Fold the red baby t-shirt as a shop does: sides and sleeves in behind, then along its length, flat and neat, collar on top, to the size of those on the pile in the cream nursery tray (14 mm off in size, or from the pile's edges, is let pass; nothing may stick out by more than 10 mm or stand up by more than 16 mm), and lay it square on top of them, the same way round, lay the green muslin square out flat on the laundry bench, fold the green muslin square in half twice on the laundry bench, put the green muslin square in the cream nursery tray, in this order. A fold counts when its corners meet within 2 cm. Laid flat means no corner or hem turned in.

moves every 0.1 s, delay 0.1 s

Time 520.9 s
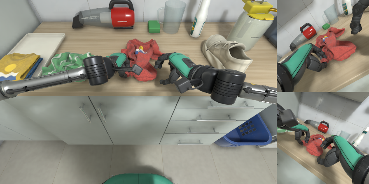C553 R519584338458584535481455587042t515518624i524575625m506576625r490540566l478539559e620545261 L485598353515595528492529405011t515467624i524441626m506441626r490460566l478461559e397556282 E500546

Lt500495499i499504499m500503499
Lt501487496i498508497m500506497r500499498l501500498
Lt502481493i498511496m500509496r500500497
Lt502483493i498510496m499508496l501499497
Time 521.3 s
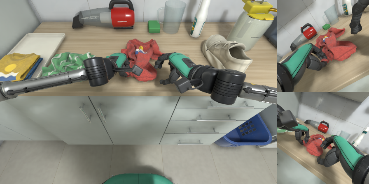C553 R519584338458584535481455587042t515518624i524575625m506576625r490540566l478539559e620545261 L485598353515595528492530405001t515461624i523445625m506445625r490460565l479461559e397556282 E500546

Lr500500497
Lr500500497l501500498
Lr500500497l500500498
Lr500500497l500500498
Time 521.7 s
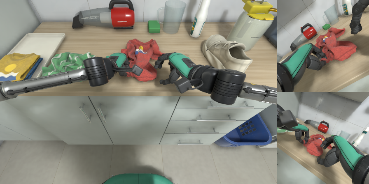C553 R519584338458584535481455587042t515518624i524575625m506576625r490540566l478539559e620545261 L485598353515595528492530405000t515459623i524447625m505447624r490460562l479460556e397556282 E500546

Ll500500498
Lr500499497l500499498
L499498500l500499498
L498494499
L497490498r499499499l500499499
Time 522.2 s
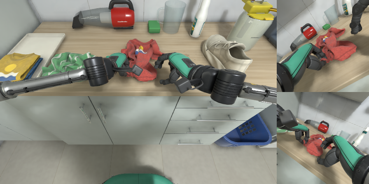C553 R519584338458584535481455587042t515518624i524575625m506576625r490540566l478539559e620545261 L485598353515595528492530405000t515459623i524447625m505447624r491459558l479459552e397556282 E500546

L496488498501500500500l500499499
L494486498m500507497r499499499
L492486498r500499499e493490497
L491486497r500498499
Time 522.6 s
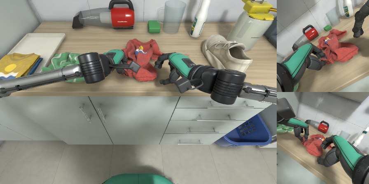C553 R519584338458584535481455587042t515518624i524575625m506576625r490540566l478539559e620545261 L483593353515594529492530405000t515459623i524447625m505447624r490458557l478458551e395554280 E500546

L489486496501500500500
L485487496
L482487496501500500500
L480488496501501500500
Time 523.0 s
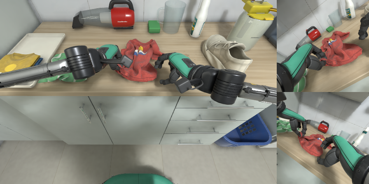C553 R519584338458584535481455587042t515518624i524575625m506576625r490540566l478539559e620545261 L478587351515594530492532405000t515459623i524447625m505447624r490457556l478458551e390550277 E500546

L477489496502501500500
L477491496
L478493496501501500500
L480495497
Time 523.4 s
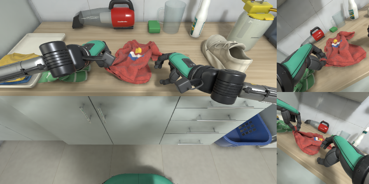C553 R519584338458584535481455587042t515518624i524575625m506576625r490540566l478539559e620545261 L468582349515593532491534406000t515459623i524447625m505447624r490457556l478458551e383546269 E500546

L482497498
L483498498
L484498498
L486498499
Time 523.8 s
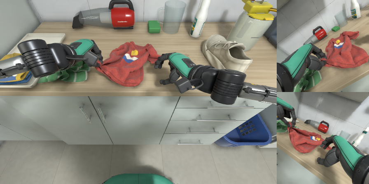C553 R519584338458584535481455587042t515518624i524575625m506576625r490540566l478539559e620545261 L460580348516593533490534407000t515459623i524447625m505447624r490457556l478458551e379543262 E500546

L488498499
L489499499
L491499499
L493499500
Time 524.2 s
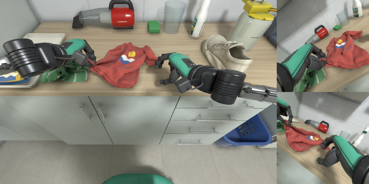C553 R519584338458584535481455587042t515518624i524575625m506576625r490540566l478539559e620545261 L455580348516593533490534407000t515459623i524447625m505447624r490457556l478458551e376541257 E500546

L497500500
hold
hold
hold
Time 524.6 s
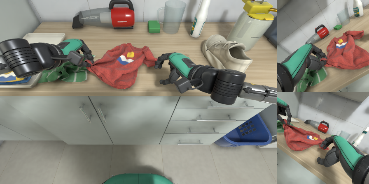C553 R519584338458584535481455587042t515518624i524575625m506576625r490540566l478539559e620545261 L453580348516593533490534407000t515459623i524447625m505447624r490457556l478458551e376540256 E500546

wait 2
R485500499498502500500t500499500i500501500m500501500
R471501498495504499500e481509531
R467503498494505498500e476509536
R469503499494505498500e475508533
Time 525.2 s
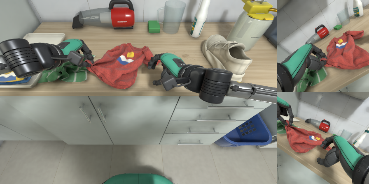C553 R512584337460586532484459590043t515518624i524576625m506576625r490540566l478539559e616547268 L453580348516593533490534407000t515459623i524447625m505447624r490457556l478458551e376540256 E500546

R472504499494504498500
R475504499494503497500
R479506499494502497500
R481507500494501497500t500499500i500501500m500501500
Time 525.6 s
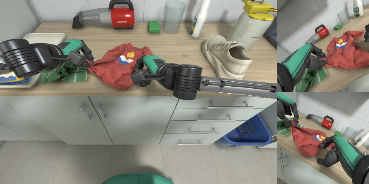C553 R500587337465590526488468594044t515518624i524576625m506577625r490540566l478539559e605550281 L453580348516593533490534407000t515459623i524447625m505447624r490457556l478458551e376540256 E500546

R483509500495500497500
R485510500497500497500
R488512500498500497500
R491512500498500496500e487501509
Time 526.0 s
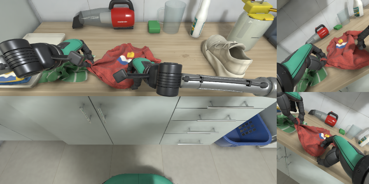C553 R493591337469593520487475596045t515517624i524577625m506577625r490540566l478539559e597552287 L453580348516593533490534407000t515459623i524447625m505447624r490457556l478458551e376540256 E500546

R495511500497500496500
R498508500496500497500
R500507501496500497500
R500506501495501497500m500499500
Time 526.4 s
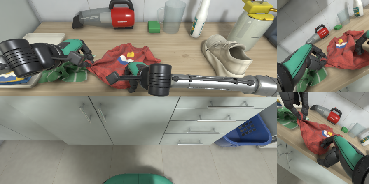C553 R491596336474595515486481597045t515517624i524577625m506577625r490540566l478539559e593553290 L453580348516593533490534407000t515459623i524447625m505447624r490457556l478458551e376540256 E500546

R500505501495501497500
R499503501495500497500
hold
R500500500499500500500t500502500i500498500m500497500
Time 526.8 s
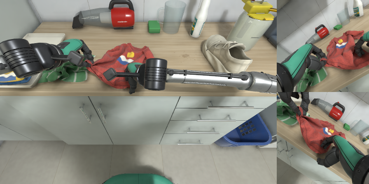C553 R491598337478597508486488598045t515517624i524577625m506577625r490540566l478539559e590552292 L453580348516593533490534407000t515459623i524447625m505447624r490457556l478458551e376540256 E500546

R500500501t500505500i500496500m500496500
R500500503501500500500i500496500m500495500
R499500504t500504500i500496500m500495500
R499500504501501500500t500501500i500496500m500495500
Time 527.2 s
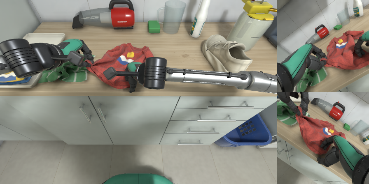C553 R491598338478597509486488598038t515520624i524573625m506572625r490540566l478539559e590552292 L453580348516593533490534407000t515459623i524447625m505447624r490457556l478458551e376540256 E500546

R499500505502501501500t500499500i500496500m500495500
R500500504t500501500i500494500m500495500
R500500504502500500500t501502500i500496500m500495500
R500500503503500500500i500494500m500495500
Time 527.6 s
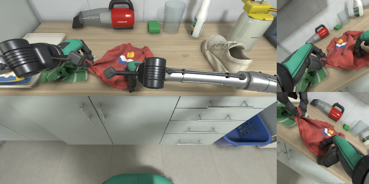C552 R491598339477597511487486598037t515515625i524568625m506566625r490540566l478539559e590553292 L453580348516593533490534407000t515459623i524447625m505447624r490457556l478458551e376540256 E500546

R500501503503500500500t500503500m500495500
R500501502503500500500i500496501m500495500
R500501502504501501500i500496501m500494500
R500502502504501501500i500495500m500495500
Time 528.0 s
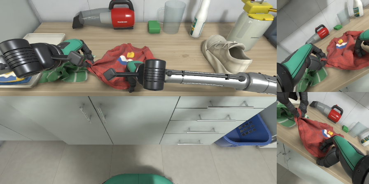C552 R491597340477596514487482598034t515512625i524563626m506560626r490540566l478539559e590553292 L453580348516593533490534407000t515459623i524447625m505447624r490457556l478458551e376540256 E500546

R500502501503500500500i500495499m500499499
Rt501512499i499496499m500498499
R500503502t501518498i499495498m500496498r500500497l501501498
Rt502525496i498493497m499492497
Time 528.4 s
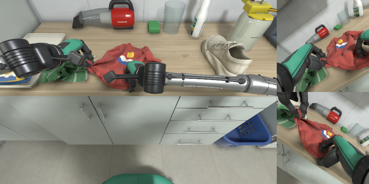C552 R491597340477596517487480597030t514511625i523557625m506556625r490540566l478539559e590554292 L453580348516593533490534407000t515459623i524447625m505447624r490457556l478458551e376540256 E500546

Rt502528495i499492497m499492496r500500497l501500497
Rr500500497l500500498
Rt502527495m500496499l500500498
Ri500498500r500500497l500500498
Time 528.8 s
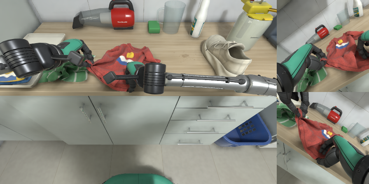C552 R490598339477596516487480597018t514515624i522549622m505548621r490540562l479540556e590554292 L453580348516593533490535407000t515459623i524447625m505447624r490457556l478458551e376540256 E500546

Rt502527495i499498500m500497500r500500497l501501498
Rt503528495i499497500m500497500l500501498
Rt503529494i499496499m500497499r500501497l500501498
Rt503530493i500495499m500496499l500500498
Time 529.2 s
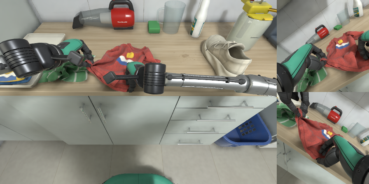C552 R490598339477596516487480597014t514516625i521546622m505545621r490540559l479541553e590554292 L453580348516593533490535407000t515459623i524447625m505447624r490457556l478458551e376540256 E500546

Rt503531493m500496499l500501498
Ri500497500r500501499
Rt503531493i499498500m500497500
Rt503532493i499498500r499502499
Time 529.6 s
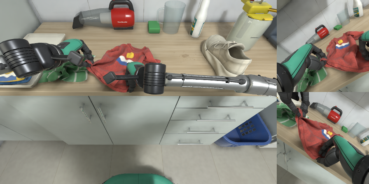C552 R490598339477596516487481597009t514517625i522542622m506541620r490541557l478542551e590554292 L453580348516593533490535407000t515459623i524447625m505447624r490457556l478458551e376540256 E500546

Ri499497499m499498500
Rt503533492
Ri500498499
Rm500499500r500501500
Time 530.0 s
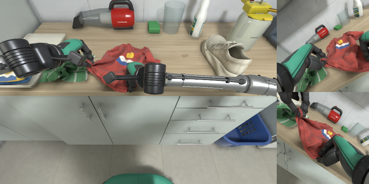C552 R490598339477596516487481597005t514518625i520539621m505539621r490542556l478542551e590554292 L453580348516593533490535407000t515459623i524447625m505447624r490457556l478458551e376540257 E500546

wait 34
Lt502485494
hold
Li498509497
hold
Lm500507497
hold
Lt502484494i498509496m500508496
hold
hold
hold
hold
hold
hold
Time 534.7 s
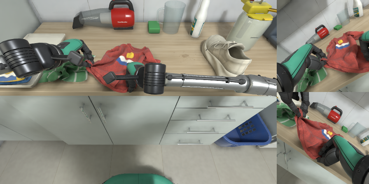C552 R490598339477596516487481597005t514518625i521538620m505538621r490543556l478542551e590554292 L453580348516593533490535407000t515459623i524447625m505447624r490457556l478458551e376540256 E500546

hold
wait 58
R500501508502501500500t503532493
R500501505499501500500t503531493i501502501m500501500r500500501
R501501502496501500500t502525496i503509504m501507502r500499502l500499501e499495502
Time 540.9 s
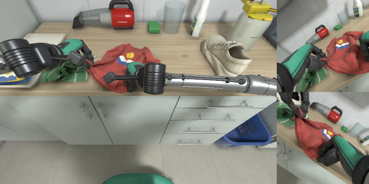C552 R490598339477596516487481597004t514519625i521538620m505538621r490543556l478542551e590554292 L453580348516593533490535407000t515459623i524447625m505448624r490457556l478458551e376540256 E500546

R501500500494501499500t501515498i503518505m501518504r500498505l500499504
R501499498494500499500t501514499r500498508l501498507
R500498496493500499500t501508499i502516502m502521503
R501498495493500499500t501506498i500511500m501518501r500499505
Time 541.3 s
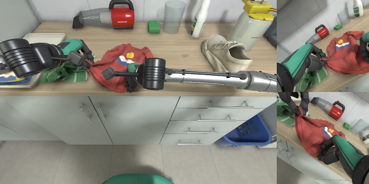C553 R491598336478597507487490599010t514527626i524553625m506552624r490541561l478540555e590552292 L453580348516593533490534407000t515459623i524447625m505448624r490457556l478458551e376540256 E500546

R501499496t500501499m501516501r500500502l500500502
Rt500498500i499503500m500506501
R500500499t500497500m500497500
Rm499494500
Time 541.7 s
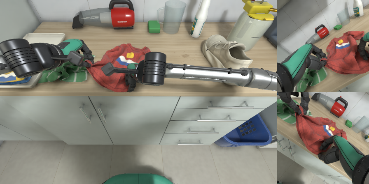C553 R491598334479598501487496599019t515532624i524563625m507570625r490540566l478540559e589551293 L453580348516593533490534407000t515459623i524447625m505448624r490457556l478458551e376540256 E500546

Rm499494500
Rm500496500
Rm500497500
hold
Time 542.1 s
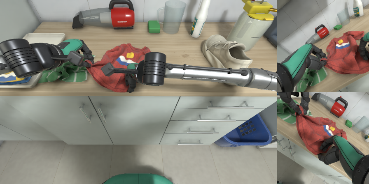C553 R491598334479598501487496599018t515530624i524563625m506564625r490541566l478540559e589551293 L453580348516593533490534407000t515459623i524447625m505448624r490457556l478458551e376540256 E500546

hold
hold
R499498500506500501500t500497500i500503500m500503500 L500499500500501498500
R498497500512500502500m500504500 L499499499501502495500
R498497500510501501500t500493500i500507500m500509500 L498500499501502494500
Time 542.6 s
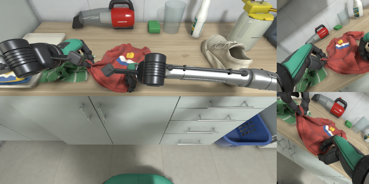C553 R491597335479598504487493599018t515530624i524564625m506562625r490541566l478540559e590552292 L453580348517593533490534407000t515459623i524447625m505448624r490457556l478458551e376540255 E500546

R497498501503502500500t500498500i500502500m500504500 L499500499501502494500
R496500504496503500500t500493500i500506500m500507500 L499500500501502494500
R497502506492504499500i500505500m500505500 L499500501501502494500
R499502504492502499500
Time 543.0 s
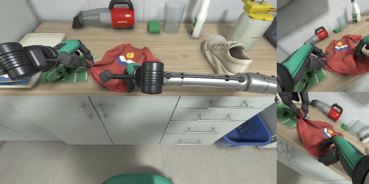C552 R490597336478597511490487599029t515525624i524569625m506569625r490541566l478540559e588553293 L453580348526590534490537408000t515459623i524447625m505448624r490457556l478458551e374539252 E500546

R500501501494501500500 L500500499
R500500500496500500500e499496502
R500500500
L500500500
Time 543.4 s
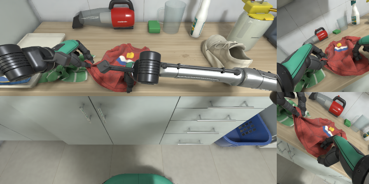C553 R489597336479598502492497600038t515520624i524574625m506574625r490541566l478540559e586552294 L453580348529589534491538408000t515459623i524447625m505448624r490457556l478458551e374539251 E500546

Rt500503500i500497500m500497500
R500500502t500504500m500498500
R500501503501500500500t501512498i499494499m500495499r500500498l501500498
R500501503502499500500t502519496i499491498m500491497r500500497
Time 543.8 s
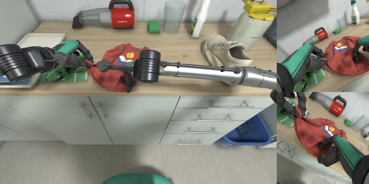C553 R489597337479598501492497600034t515522624i524572625m506572625r490541566l478540559e586552294 L453580348529589534491538408000t515459623i524447625m505448624r490457556l478458551e374539251 E500546

R500500503503499500500t502518495i499490498m500491497l501500497
R500500503t501513496i500492498m500492498r500500497
R500500502502499500500t500507498i500494499m500495499r500500497l500500498
R500500502502499500500t500504500m500496500l500500498
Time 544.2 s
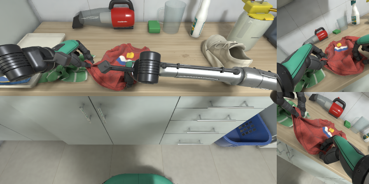C553 R489598338479598504491494599005t517541620i523561623m506563622r490540563l479540556e586552294 L453580348529589534491538408000t515459623i524447625m505448624r490457556l478458551e374539251 E500546

R500499502502500500500t500504500i500496500m500497500r500500497l500500498
R500499501503500501500t500505499i500496499m500496500l500501498
R500500500503500501500t500506498i499494499m500495499r500501497l500501498
R500500501504500500500t500506498l500501498
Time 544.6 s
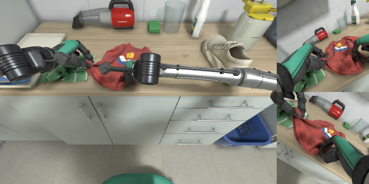C553 R489598339479597508490490599000t517544620i523559624m506559623r490540559l479540554e587552294 L453580348529589534491538408000t515459623i524447625m505448624r490457556l478458551e374539251 E500546

R500500500505500500500t500507498i499493499m499495499r500501498l500501498
Rt500508498i499493498r500501498
Rt500509497i499492498m500495499l500501499
Ri499492497m500494498r500501499
